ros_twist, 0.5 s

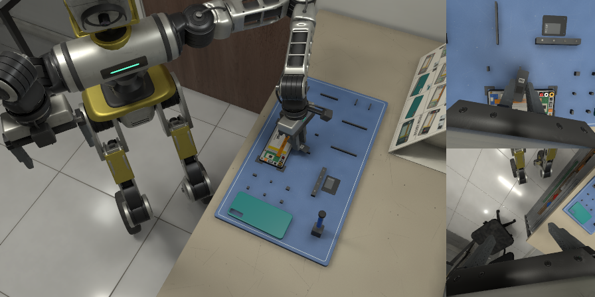R 359 -183 381, 0 0 -100, 0 100 0, 110. L 355 390 46, 19 9 -98, 47 -88 1, 23. Base. Camera 910 -45 1059, -52 19 -83, 40 92 -4

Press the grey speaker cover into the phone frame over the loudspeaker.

right_twist: {linear: {x: 0.000, y: 0.000, z: 0.000}, angular: {x: 0.00, y: 0.00, z: 0.00}}
right_gripper: {position: 0.110}
left_twist: {linear: {x: -0.135, y: 0.023, z: -0.008}, angular: {x: 0.02, y: 0.01, z: 0.38}}
left_gripper: {position: 0.022}
cmd_vel: {linear: {x: 0.000, y: 0.000}, angular: {z: 0.000}}
